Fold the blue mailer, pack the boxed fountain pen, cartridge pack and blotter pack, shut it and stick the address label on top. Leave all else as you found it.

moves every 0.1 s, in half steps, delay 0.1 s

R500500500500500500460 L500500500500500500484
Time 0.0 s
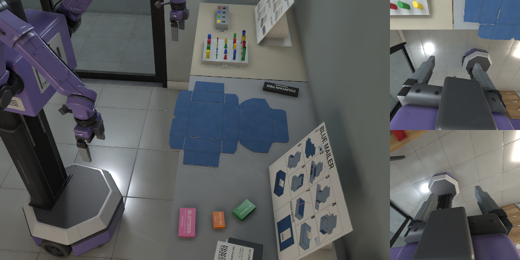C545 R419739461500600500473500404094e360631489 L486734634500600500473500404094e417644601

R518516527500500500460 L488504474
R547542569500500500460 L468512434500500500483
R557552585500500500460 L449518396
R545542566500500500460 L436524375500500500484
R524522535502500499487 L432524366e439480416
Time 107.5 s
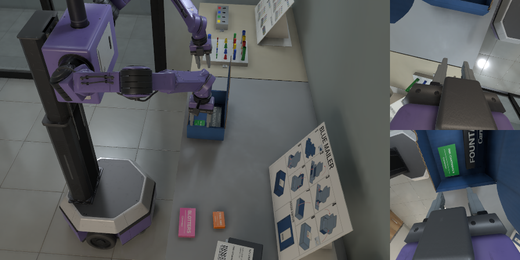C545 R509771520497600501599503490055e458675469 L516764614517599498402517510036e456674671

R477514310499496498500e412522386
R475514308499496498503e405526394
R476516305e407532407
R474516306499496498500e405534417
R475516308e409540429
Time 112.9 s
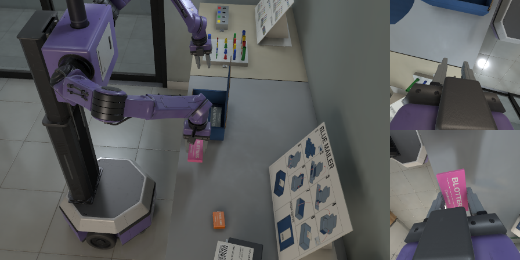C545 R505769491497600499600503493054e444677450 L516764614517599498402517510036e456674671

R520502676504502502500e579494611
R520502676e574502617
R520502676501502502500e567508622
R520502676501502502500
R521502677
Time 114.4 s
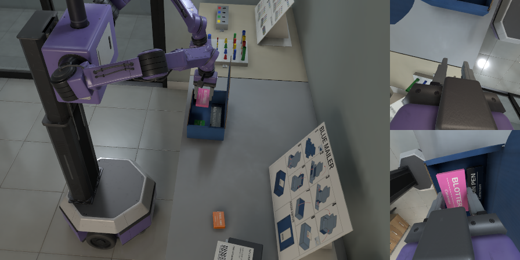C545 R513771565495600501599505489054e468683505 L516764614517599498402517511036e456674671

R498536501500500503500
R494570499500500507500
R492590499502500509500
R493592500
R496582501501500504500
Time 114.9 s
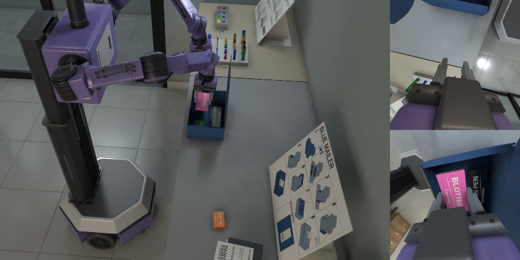C545 R513778566492600501599508489054e469688507 L516764614517598498402517510036e456674671

R497566502
R497544500
hold
hold
hold
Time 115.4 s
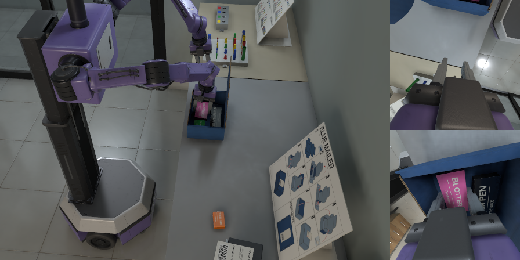C545 R512791566490599501599510489054e470696509 L516764614517599498402517510036e456674671

hold
R500500500500500500510 L496506445481502512500
R500494500500500500508 L493510388464504522482e542528469
R502466499499500498500e500482490 L492514336448504534500e559544453
R504430499500500497500 L492512323444504535500e561556451
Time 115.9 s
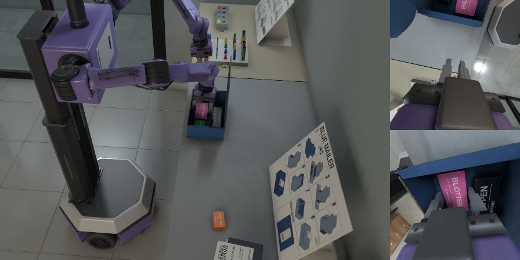C545 R512790566490599501599510489062e470696509 L515765605511599488401512510018e458675669

R509388498500500493500 L493508365455504527500
R509360496498500491500 L494502419
R508344477497500490500
R505340451497500490497e473396438 L497498490494500502500
R504340429499500488500e465400421
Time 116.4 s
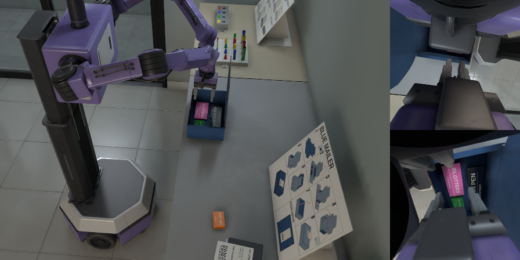C545 R514765563496600500599504489059e467679503 L514766585497594466401500511018e466682663

R506342418500500490500e459408416
R506344415500500490500e451414422
R510344417498500491496e450424430
R528350424498500487500e455438447
R552360433496500485496e466456468
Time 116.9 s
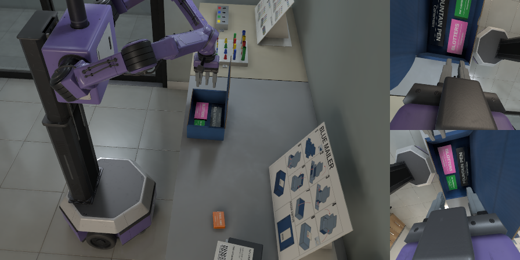C545 R515739549503600501599497489055e460665490 L514766585496594466401500511018e466682663

R587380447497500480500e486478498
R611402458496500478500e502498523
R594436475497500482500
R559464485
L500500500
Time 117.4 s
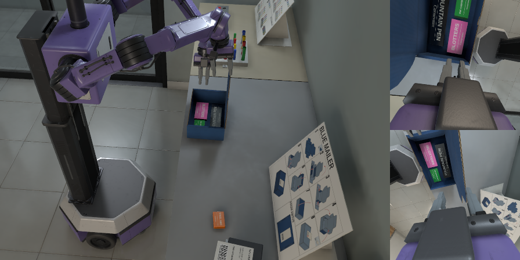C545 R532718540515599499598485489051e457661489 L514767585496594466401500511018e466682663

hold
hold
R500500500
hold
hold
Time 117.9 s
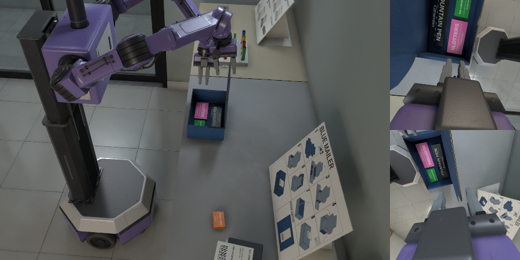C545 R533717540516599498598484489051e458661490 L514767585496594466401500511018e466682663

hold
R500500500
R500502500
hold
hold
hold
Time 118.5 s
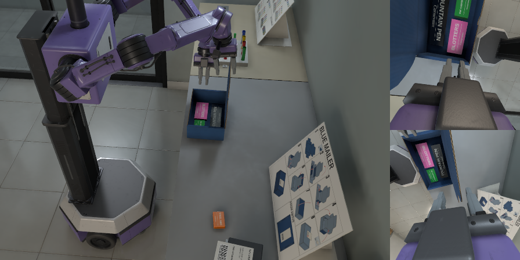C545 R533718540516599498598484489051e458661490 L514767585496594466401500511018e466682663

hold
R504530499500500500497 L499526498500500500482
R509562498 L499552498
R514590499 L497562500
R516598498500500500460 L500554500
R512574499499498498460 L500534500
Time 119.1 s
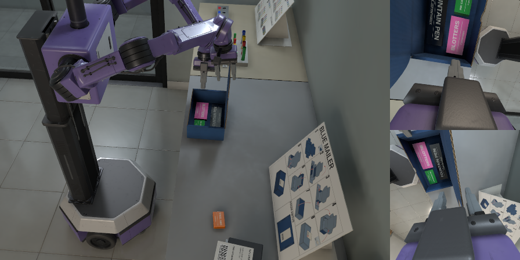C545 R534726540516599498598484489034e459663490 L514773584496594466401500511000e468684661

R504544499499498498481
hold
R509546498501500504500
hold
R509546498500500500500
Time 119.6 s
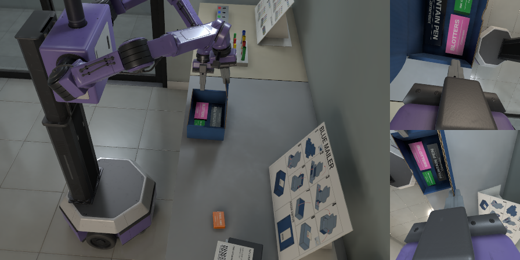C545 R534728540519598498598481490003e460665490 L513775585498594465401501510000e468686661

R502548499495500474500e486486471
R494550499492500443500e461454462
R490552500490500417500e441422485
R487552500489500406500e436412531
R486552498487500407500e454430565
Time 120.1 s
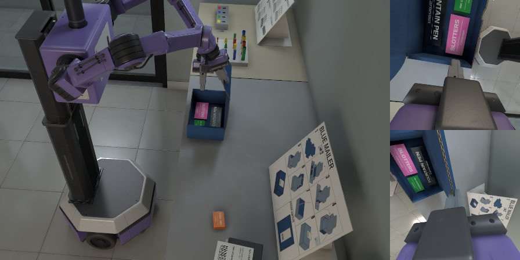C545 R533730540558581494581442491002e451654486 L513775584497594465401501510000e468686661

R488550497487500410500e492476566
R492546496487502410500e530520570
R498544494487502402500e561562584
R501538494488502394500e582602596
R500532500488500391500e589638585
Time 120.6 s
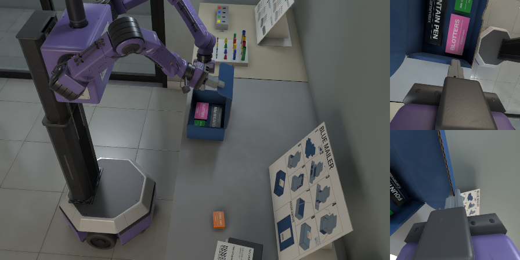C545 R532735540594532489532405496002e452652496 L514775584497594465401501510000e468686661

R499524506489496396500e584660562
R499516508489494406500e568664534
R497510510490494417500
R496504508493496438500
R499500506497498470500
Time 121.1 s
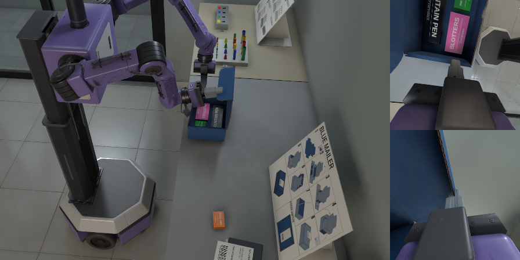C545 R532740540595470490470405503002e467679508 L514775584497594465401501510000e468686661

R501492502504500519500
R502486499508502564500e460374493
R500478497512502596500e435328461
R494476499513502610538e418328424
R480468503513500613500e406346405
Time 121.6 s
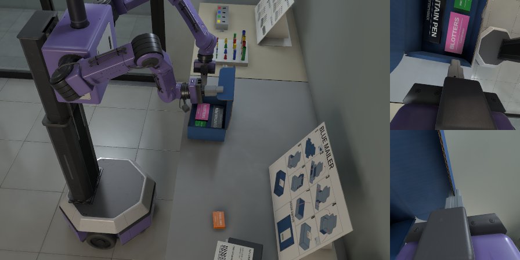C545 R532738539599495488495400501002e464672507 L514775584497594465401500511000e468686661

R462462509514498608540e401374405 L498506501
R440446517513494588521e402398416 L502468503
R427434520512494566511e407420430 L506422508
R431440502510494550500e422448423 L520380520
R446456471512494546494e439476406 L531358534500500500510
